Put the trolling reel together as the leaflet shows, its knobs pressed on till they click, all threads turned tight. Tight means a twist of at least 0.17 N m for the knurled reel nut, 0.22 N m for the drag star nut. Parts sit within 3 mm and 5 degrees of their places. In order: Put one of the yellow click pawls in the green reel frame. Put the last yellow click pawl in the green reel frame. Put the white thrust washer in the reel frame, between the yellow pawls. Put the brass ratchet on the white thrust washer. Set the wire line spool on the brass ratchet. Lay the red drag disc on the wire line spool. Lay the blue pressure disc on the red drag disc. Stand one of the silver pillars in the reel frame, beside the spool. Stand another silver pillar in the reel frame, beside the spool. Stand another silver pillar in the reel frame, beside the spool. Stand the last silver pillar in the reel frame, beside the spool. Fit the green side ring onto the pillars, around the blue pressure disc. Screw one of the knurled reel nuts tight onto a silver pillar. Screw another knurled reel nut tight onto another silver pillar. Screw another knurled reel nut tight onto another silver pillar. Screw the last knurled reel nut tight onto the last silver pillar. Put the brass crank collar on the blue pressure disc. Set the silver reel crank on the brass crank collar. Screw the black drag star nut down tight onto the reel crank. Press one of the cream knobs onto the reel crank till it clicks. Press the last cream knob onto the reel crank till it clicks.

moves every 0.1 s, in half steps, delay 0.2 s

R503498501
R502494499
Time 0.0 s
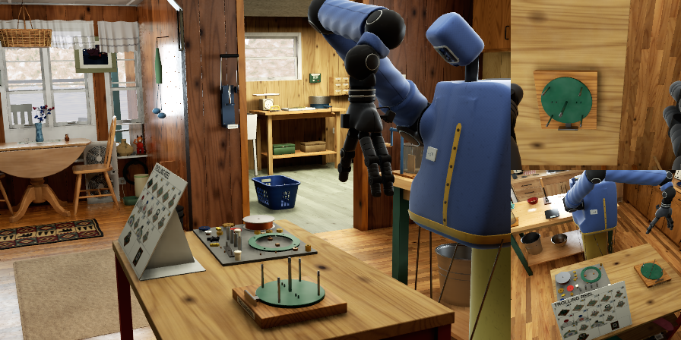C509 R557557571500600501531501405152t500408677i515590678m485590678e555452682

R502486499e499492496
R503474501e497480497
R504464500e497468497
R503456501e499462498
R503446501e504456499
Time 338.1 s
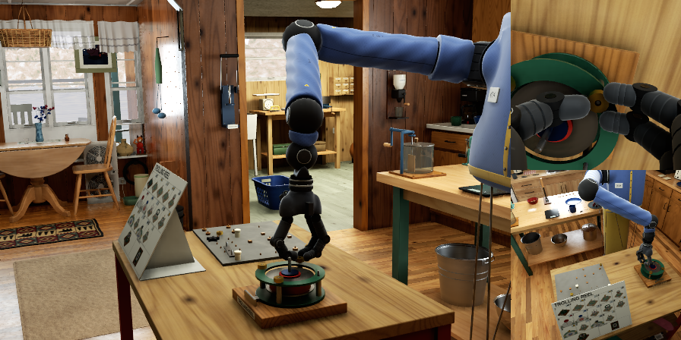C509 R523611597496600499596504528010t500483658i515516661m485514659e536472692

R505500496500594500500e497520493
R505500496499592498500
R505500496499596498500e497532497
R505500496500602500500
R505500496500606500500e496542501
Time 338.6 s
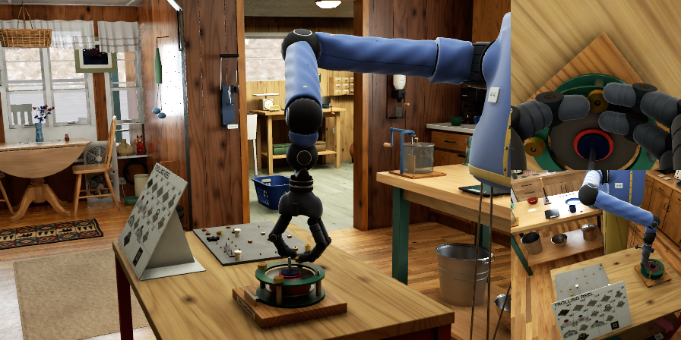C509 R523611598496600502584504446010t500482658i515516660m485514659e535478693

R505500496499606498500
R505500496499606498500e497540510
R505500496500606500500
R505500496500606500500
R505500496500606500500e498540511
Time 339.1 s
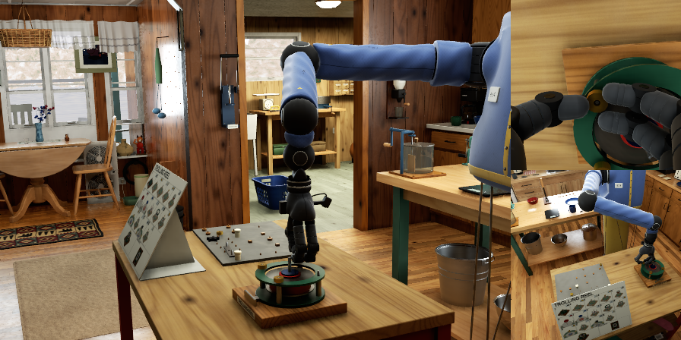C509 R523611598500600504504504400010t500482658i515515660m485513659e535487694

R505500496500606500500
R505500496500604500500
R505500496499604498500e501538515
R505500496499602498500
R505500496500600500500
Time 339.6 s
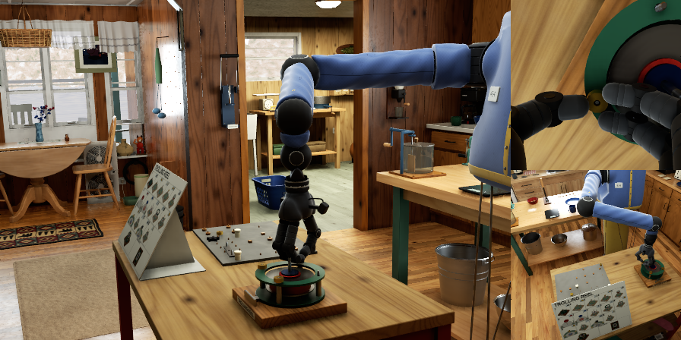C509 R524611598503600503422504438010t500482658i515515660m485514659e535496698

R502500495500576500500t500502499i500498499e500522511
R500500496500536500500t500499500i500499500m500499500e500496500
Rt500498500i500502500m500502500
Rt500497500i500503500m500503500
Rt500497500i500504500m500504500
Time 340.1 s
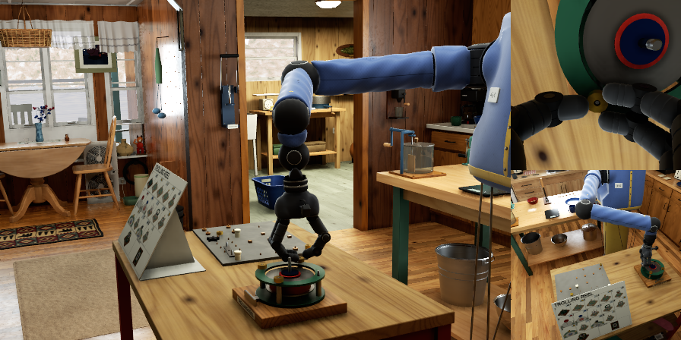C509 R524611598504600501401504485011t500481658i515516660m485514659e535498700

Ri500503500m500504501
R501498497
R501496497501476502500m500503501
R502496499501436502500i500501500
R504496499500410500500m500502501e498472484
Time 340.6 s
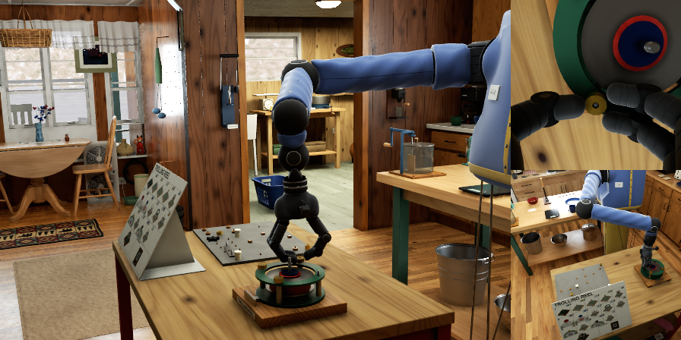C509 R524611597504600501402504478018t500478658i515520660m485518659e535498699

R503496497500400500500
R503496497501398502500
R504498499501396502500e498468484
R503498497500396500500
R503498497500396500500e501464480
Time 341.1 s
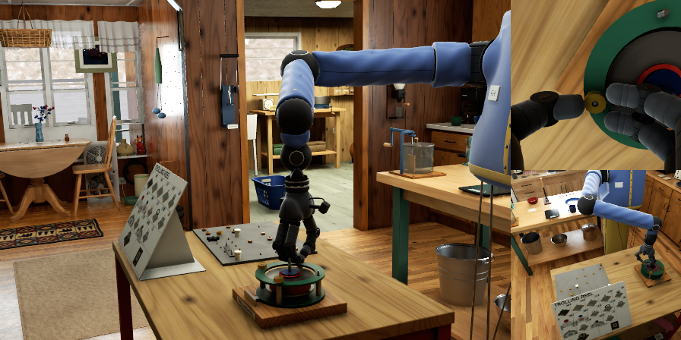C509 R524611597502600504456504410019t500478658i515520660m485520660e535490695

R504500499503396501500
R503496497501396502500m500502501
R501496497500396500500t500501500e502468489
R504500500500396500500
R504498499501396502500e504464492
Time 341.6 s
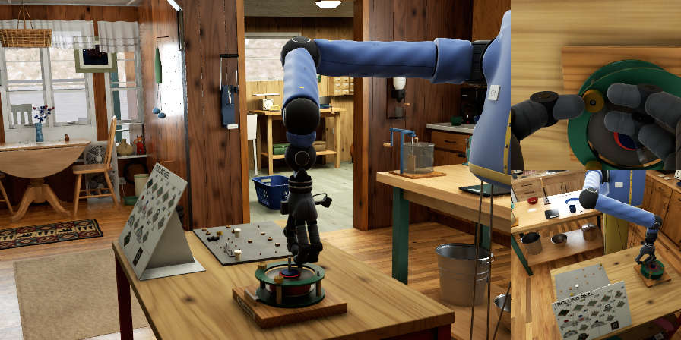C509 R524611597498600504548504412020t500478658i515520660m485520660e535480692

R503498497501398502500
R503498497500396500500
R504498499500398500500e504470494
R502498499500398500500
R504496499500400500500e505468492
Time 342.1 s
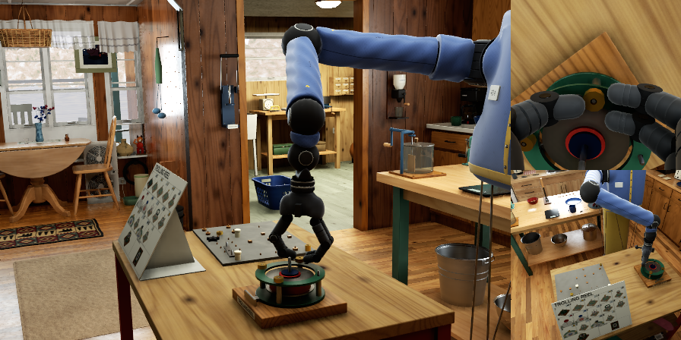C509 R524611597496600501599504488020t500478658i515520660m485520660e536470690

R504498500500402500500
R502496499498402501500e507464491
R502498499498400501500
R502496499500400500500
R502498499500402500500
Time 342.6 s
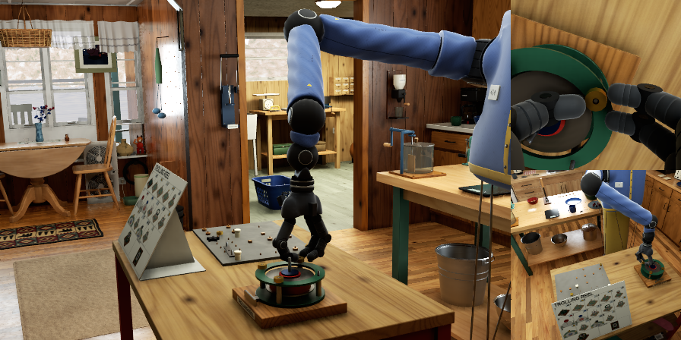C509 R524611597497600497569504572019t500478658i515520660m485520660e538460687

R501498497498400501500e509466479
R502498499498398501500
R504496499501396502500
R504498499501396502500
R501498497500396500500e514468457
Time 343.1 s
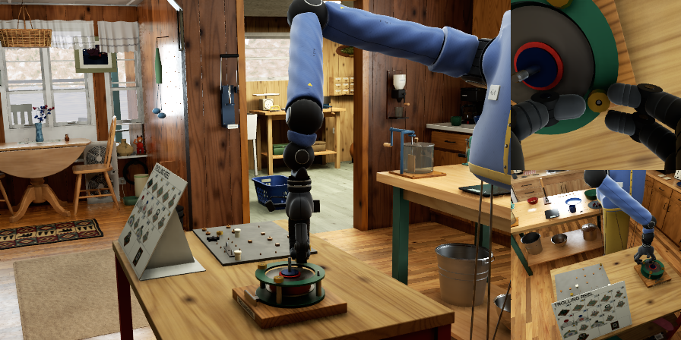C509 R524611597501600496484504599019t500478658i515520660m485520660e541451680

R502498499500396500500m500499500
R504496499500396500500t500505500i500495500m500495500
R506498500500394500500e521468443
R504498499500416500500i500495500m500499500
R503498497500460500500t500503500i500501500m500501500e501502487
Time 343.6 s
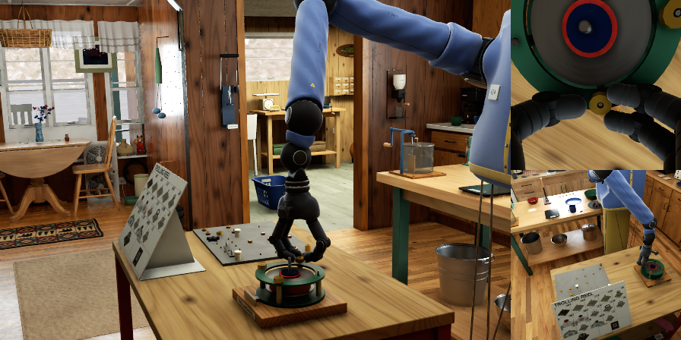C509 R524611598504600499410504542013t500482658i515518660m485517660e546440667

R502498495500510500500t500499499i500499499m500499499e482532532
R502498495500552500500t500500498i500497498m500495498e475546552
R501498497500578500500t500502498i500495498m500493497
R503498497500592500500t500504498
R505498496500600500500
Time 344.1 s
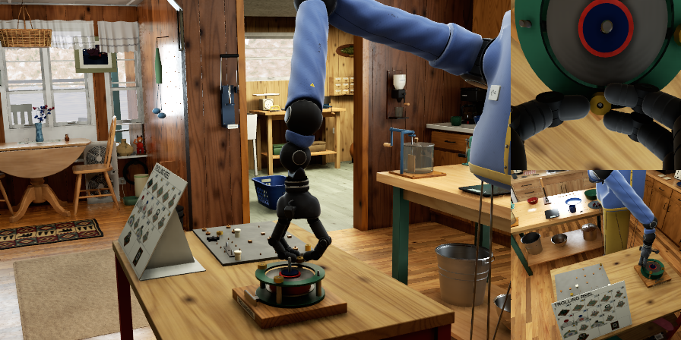C509 R524611597504600498416504554011t500483657i515516659m485518660e543445673

R505498496500606500500i500497499e482544543
R506498498500606500500i500496498
R507498497500606500500
R507498497500606500500m500493497
R507498497499606498500e489544528
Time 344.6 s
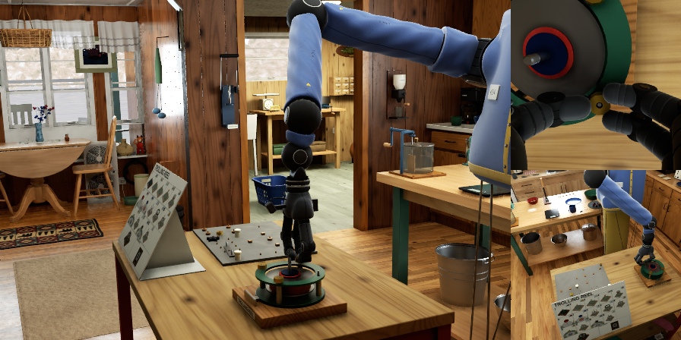C509 R523611597500600496493504600010t500484657i515516660m485518661e539456685

R509498497499604498500
R509498497502602499500
R509498495502602499500
R509498495500602500500e493542509
R509498495500602500500e493542505
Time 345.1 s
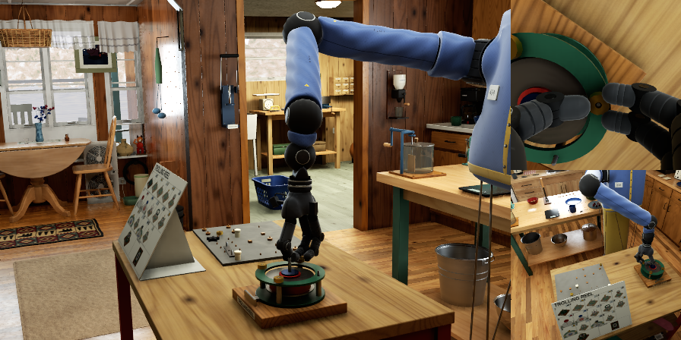C509 R523612597496600498576504564010t500483657i515515660m485517661e537466690

R508498493499602498500e494538507
R506498493499600498500
R506498493500594500500
R505498492500592500500e497522493
R505498492499596498500e498516490
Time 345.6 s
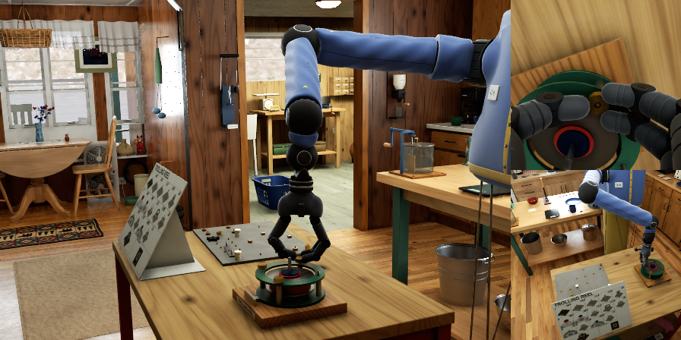C509 R523612598495600501598505481010t500482657i515514660m485516660e535475693

R504498492499600498500
R504498492500604500500t500505499i500498499m500496498
R504498492500606500500
R502498493499608498500e498538505
R502498495499606498500
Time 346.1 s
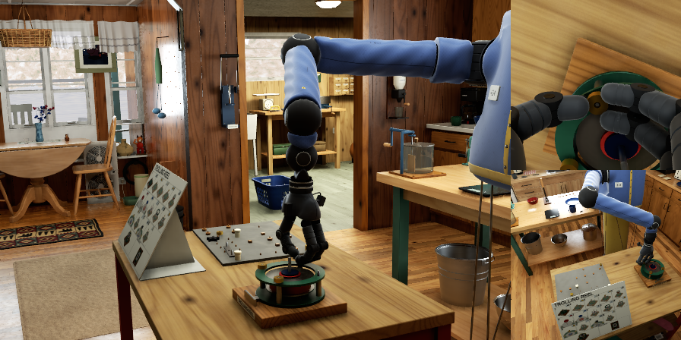C509 R524612598498600504546505411010t500482658i515514660m485515660e535482693

R502498495500606500500
R500500496500606500500
R501500497500606500500e498540511
R501500497500606500500
R501500497500606500500
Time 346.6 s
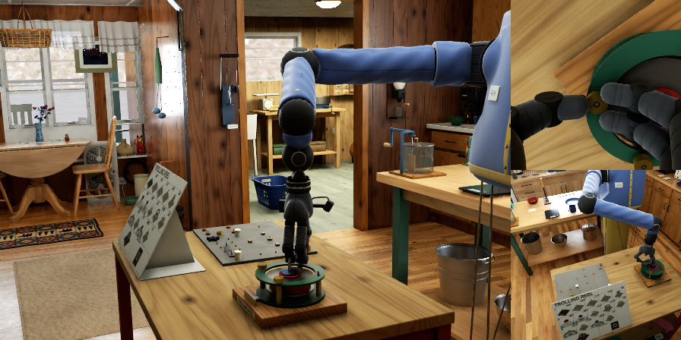C509 R524611598502600504454504411010t500482658i515514660m485515660e535491696

R501500497499606498500e502540516
R501500497499604498500
R501500497500584500500t500503498i500499499m500498499e501524515
R501500497500544500500t500500499i500499500m500499500e500502506
R499498496t500498500i500501500m500501500
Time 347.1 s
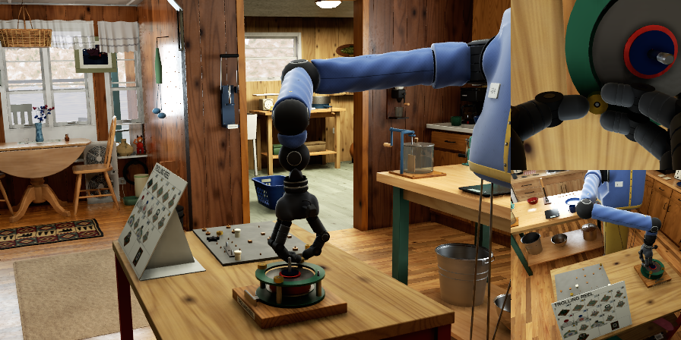C509 R524612597505600501402505480010t500482658i515514660m485515660e535499700

Rt500497500i500503500m500503500
Rt500497500i500505500m500505500
hold
Ri500503500
Ri500502500
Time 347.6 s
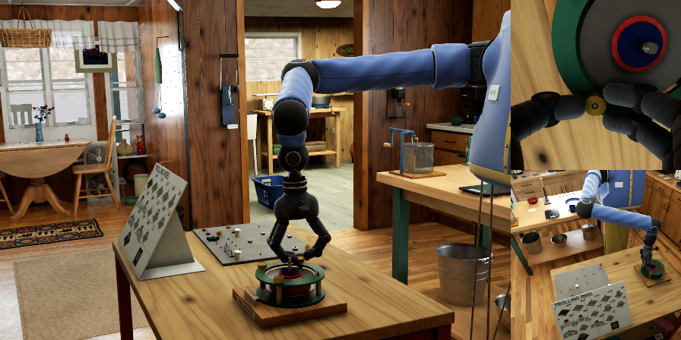C509 R524612597505600501401505486018t500478658i515518660m485519660e535498699

R504498499501496502500t500500501
R504498499501464502500e500488494
R504496499500426500500i500501500
R503494497500404500500e497468480
R501496497501400502500
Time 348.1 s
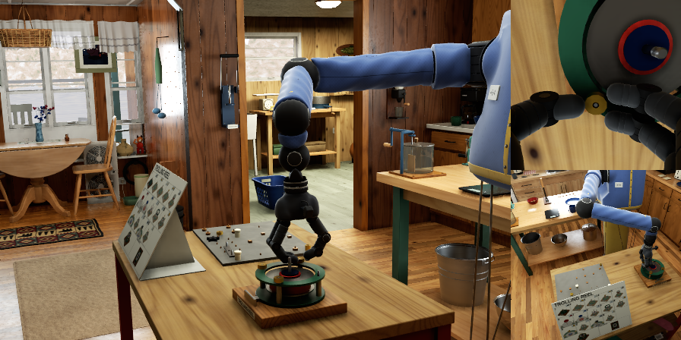C509 R524612597504600502408504460020t500478659i515520660m485520660e535495698

R501496497501400502500e497462482
R504498499500396500500
R505500496502394499500
R503500497501396502500e501468485
R503496497500396500500
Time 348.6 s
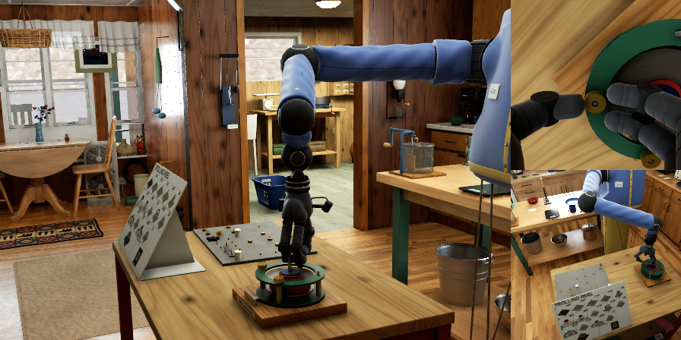C509 R524612597501600504478505403019t500478659i515520660m485518660e535486693

R504498499503394501500e503462484
R503498497501394502500
R503498497500396500500e504464492
R501496497500398500500
R504498499500400500500t500501499
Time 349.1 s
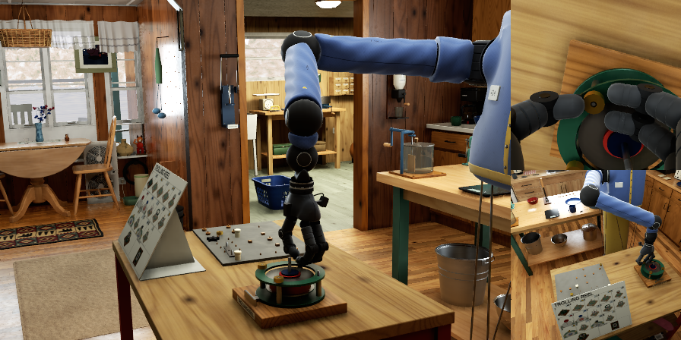C509 R524612597497600503568504427020t500477659i515520660m485520660e535475690

R504498499500400500500e504470494
R504498499500400500500t500502499
R504498499501400502500e506464493
R504498500498400501500t500501500
R504496499498400501500t500500501e507468491
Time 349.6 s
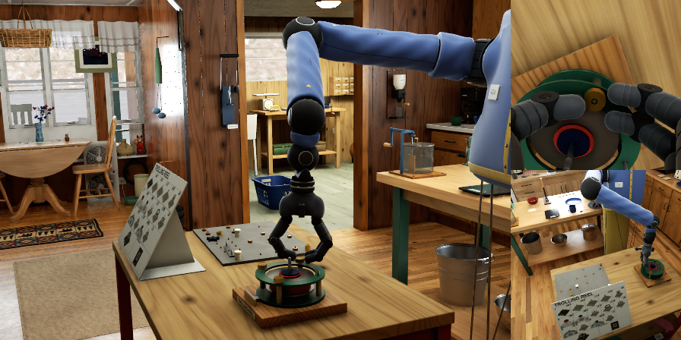C509 R524612597496600500599504510019t500478658i515520660m485520660e537466688

R502498499500400500500
R501498497500400500500
R502498499500400500500e508468482
R502498499498400501500
R502496499498400501500
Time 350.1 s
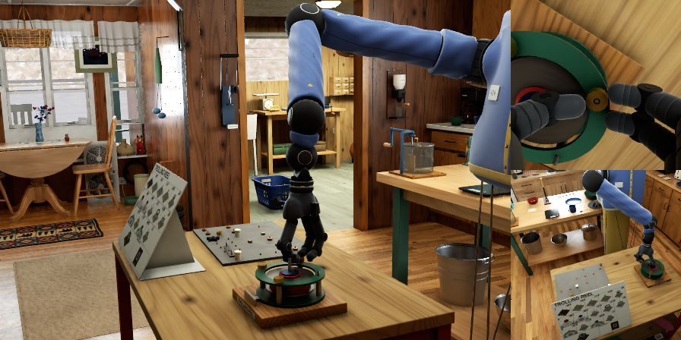C509 R524612597498600497552504585019t500478659i515520660m485520660e539456684

R502496499500400500500t500504500i500497501m500497500e512464470
R503498497501398502500t500505500i500496501m500495500
R504498494499398503500t500505500i500495500m500495500
R505498496500428500500t500504500i500499500m500495500
Rt500500499i500497498m500500499e497508499
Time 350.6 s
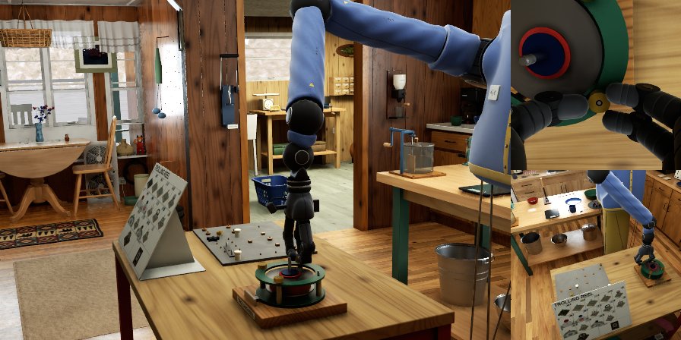C509 R524612597501600496462504593013t500482659i515519661m485516660e543446676

R501498497500524500500t500501498i500494497m500499499e483540536
R502498499500568500500t500502497i500492496m500498498
R502498499500594500500t500503498i500494497m500497498
R503498497500604500500t500504498i500495497m500496498
R505498496500606500500i500495498e486546531
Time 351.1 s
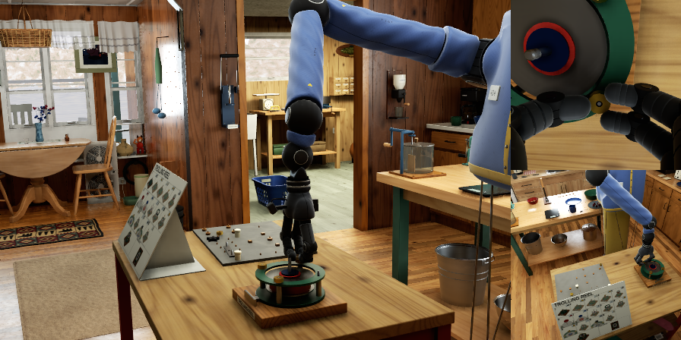C509 R524612597500600496488504599010t500483657i515517660m485515660e540453682

R505498496500606500500
R505498496500606500500
R506498498499606498500e491544516
R506500498499604498500
R505500496500602500500
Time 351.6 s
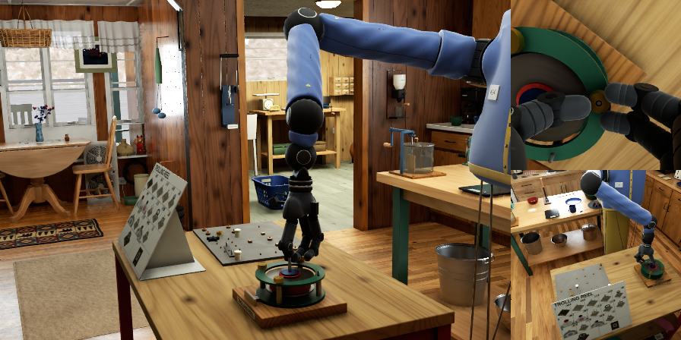C509 R523612597497600497574505567010t500483657i515517661m485515659e537463689

R505500496502602499500
R505500496500602500500e493542505
R506500498500604500500
R506500498500606500500e495538504
R506500498499602498500e497522499
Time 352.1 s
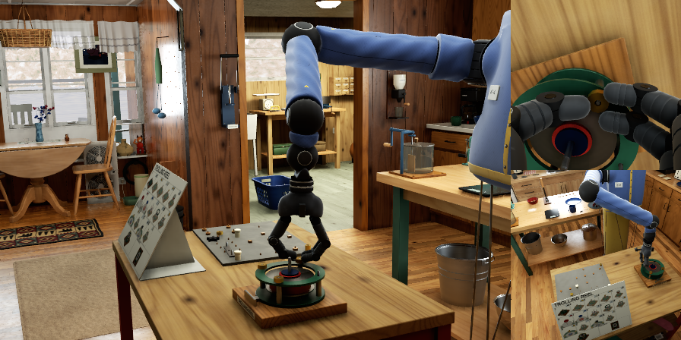C509 R523612597495600501598505482010t500483658i515516661m485514659e536473691

R505500496499596498500
R505500496502592499500
R506500498502596499500e496538501
R506500498500602500500
R506500498500606500500
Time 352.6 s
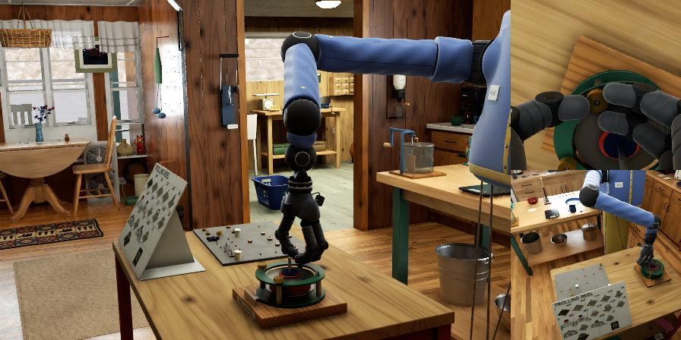C509 R523612598498600504549505413010t500482658i515516661m485513659e535479692

R506500498500606500500e498542511
R505500496500590500500
R505500496500552500500
hold
hold
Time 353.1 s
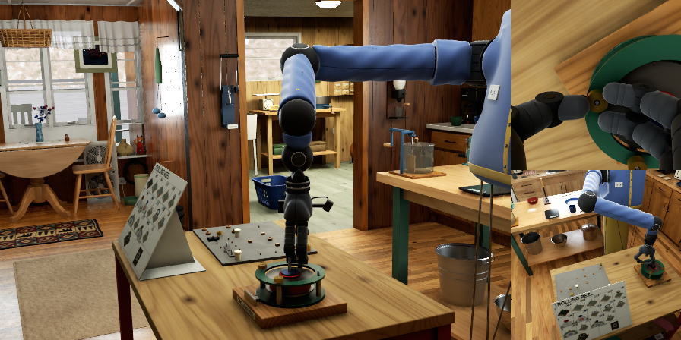C509 R523612598501600504473504404010t500482658i515516660m485513659e535487694

R505500496500506500500m500499500e500498496
R505500496500514500500t500509496i500494497m500496499e500482494
R505500496500542500500t500513493i500490494m500493497e501486491
R505500496500574500500
R505500496500592500500t500514492i500489494m500491496e499536515
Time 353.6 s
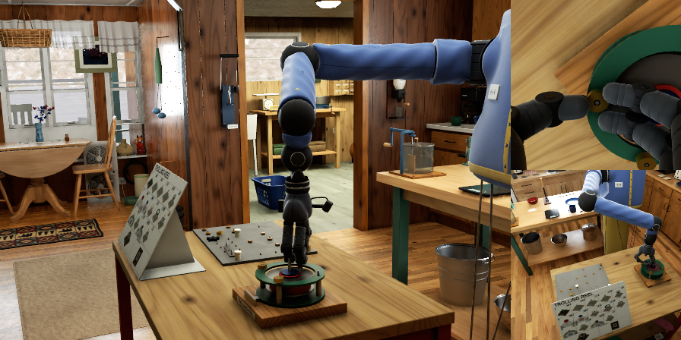C509 R523612598502600504460504409010t500483658i515516660m485513659e535484694

R505500496499598498500
R504500494500600500500e499540515
R504500494500598500500
R504500494500572500500
R502500495500538500500e498500501
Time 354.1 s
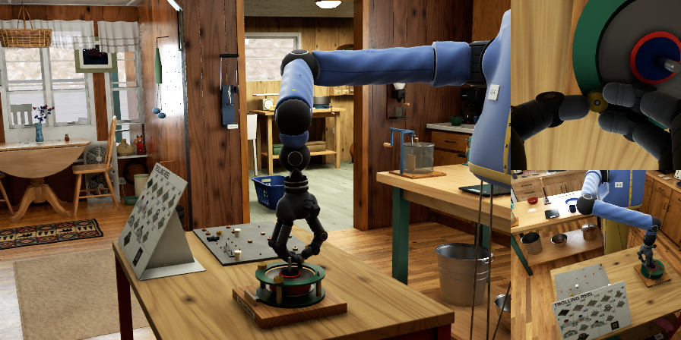C509 R524612598504600502405504470009t500483658i515516661m485514659e535493698

hold
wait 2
Rt500509496i500493497m500494498
Rt500502499i500499499m500499499
Rt500499500i500501500m500501500
Rt500497500i500503500m500503500
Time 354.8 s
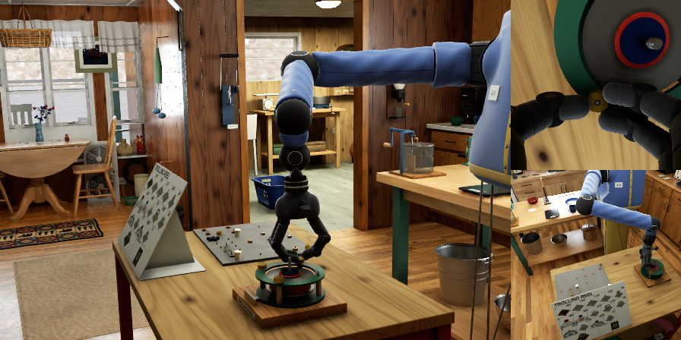C509 R524612598504600501401504486009t500483658i515516661m485514659e535492698

R502500495t500496500i500505500m500504500
Rt500496500m500504500
R503498501500502500500t500497500i500503500
Rm500503501
Rt500500501
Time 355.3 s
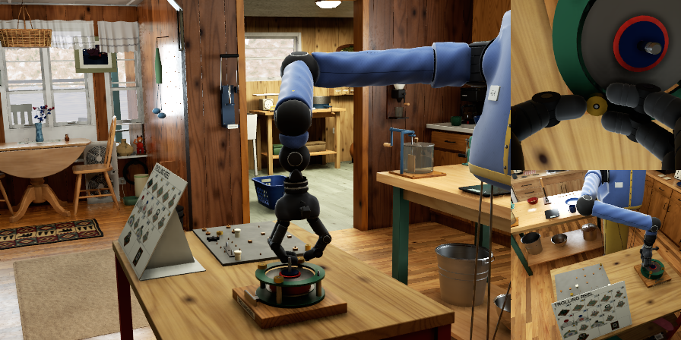C509 R524612597504600501401504486018t500478658i515520661m485518659e535492698

hold
R503498497
Ri500500499
hold
R498492505e499482503
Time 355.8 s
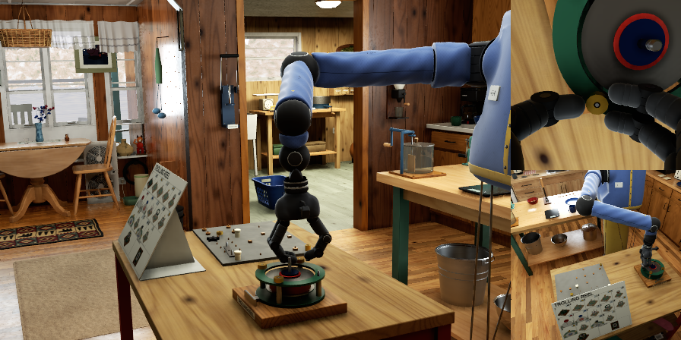C509 R524612597504600501401504487020t500478659i515521660m485520660e535492698

R491480522500502500500e501450515
R479474548t500501500m500499500e504448535
R465486583500504500500t500503498i500498499m500498499e509478569
R452502607500506500500t500501500i500500501m500499500e512500589
R448510618500508500500t500502499i500498500m500498499e515506599
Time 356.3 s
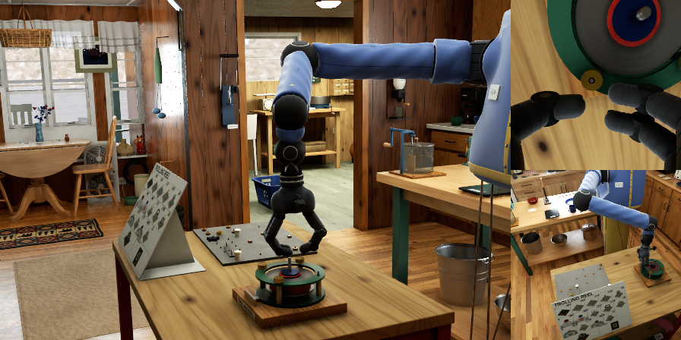C509 R519609608504600501401504488018t500479658i515521660m485519660e536484706

R446508618500508500500t500500501m500500501e518502589
R450510617500506500500i500499500e521506586
R448506613500506500500m500501500e523502585
R449508615501506502500e524506576
R448508618503506501500e524504570
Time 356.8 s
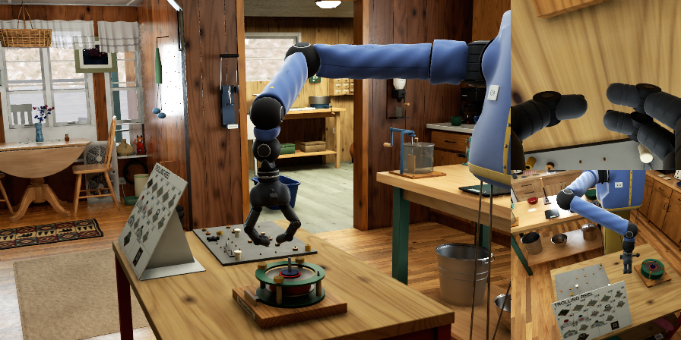C509 R505612639505600500400505495017t500480659i515519660m485519660e541484731

R450508617502508499500e524504566
R448508618500508500500e526504565
R450508617501506502500e525508557
R449508615501506502500e524506553
R447508616501508502500e522508543
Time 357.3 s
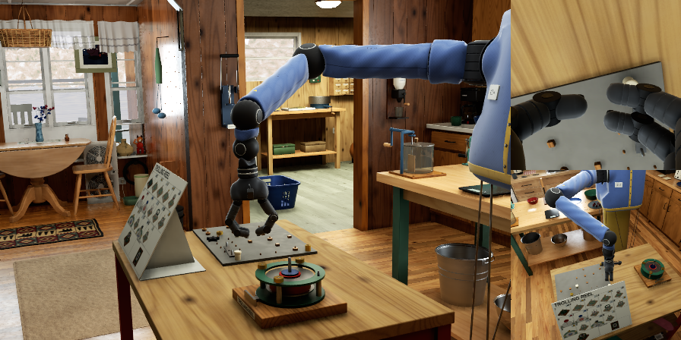C509 R491615671505600500400505501017t500480659i515519660m485519660e548484750

R447508616501508502500e518508538
R450510617503506501500e517512534
R448502618501506502500e515506524
R451510616502506499500e510516522
R449506615501506502500e507514514
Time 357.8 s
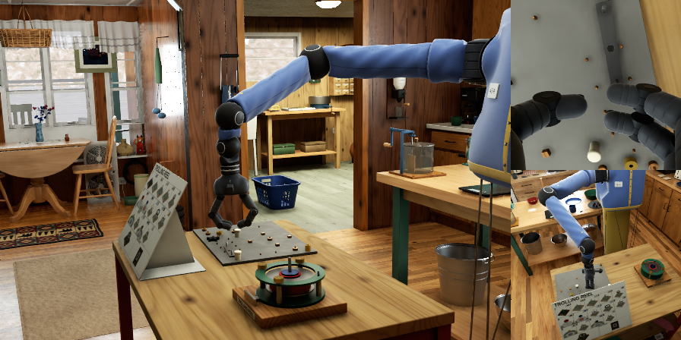C509 R477618702505600499400505507017t500480659i515519660m485519660e554485760

R448504613501508502500
R458514599503506501500
R469518571503504501500
R483518540
R495510515
